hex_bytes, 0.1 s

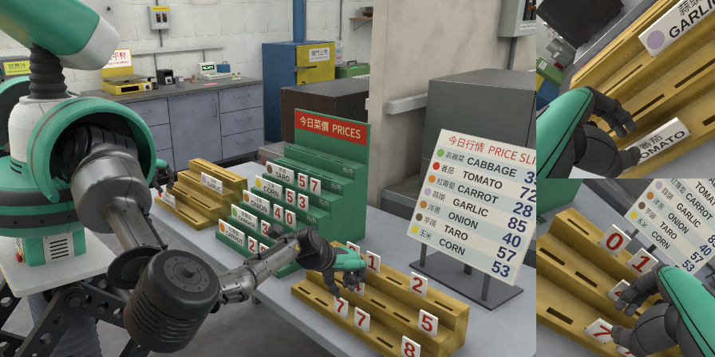R 147 570 835, 16 98 13, 76 -21 62, 18, tips 15 31 124, 23 63 126, 6 64 126, -10 41 66, -22 39 59. L -386 579 1496, 15 98 13, -77 20 -61, 18, tips 15 -31 125, 24 -63 126, 6 -63 125, -10 -40 66, -22 -39 60. Base. Camera 662, -1 35 94, 100 3 0

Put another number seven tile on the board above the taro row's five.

8027FC80D800800800CF2800800800800800800800800800800800800800800800800800800800800800D0B800800800800800800800800800800800800800800800800800800
